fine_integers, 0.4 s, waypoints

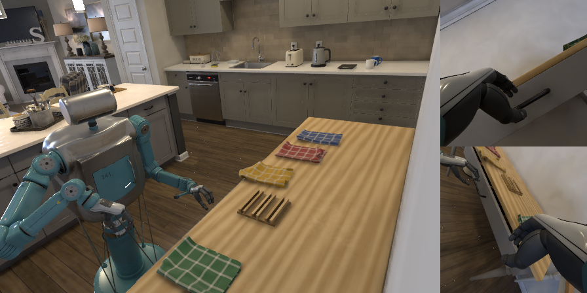R 449 -196 941, 9 0 -100, 83 56 8, 34, tips 15 22 124, 21 71 126, 4 71 125. L 518 212 793, 80 -29 -52, -54 0 -84, 42, tips 15 -19 124, 21 -76 125, 4 -75 125. Base. Camera 1274 -601 1616, -56 71 -43, 81 57 -11
44854,-19590,94149,14361,26995,694,3445,1517,2190,12431,2103,7142,12583,425,7126,12502,51828,21183,79323,-15422,18184,-11628,4153,1510,-1893,12395,2136,-7563,12528,408,-7527,12516,0,0,0

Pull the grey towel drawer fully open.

44857,-19590,94145,14360,26995,694,3444,1513,2201,12431,2100,7148,12581,408,7198,12531,54947,19748,77275,-15420,18184,-11629,4169,1523,-1874,12396,2132,-7566,12525,412,-7529,12513,-6,-1,0
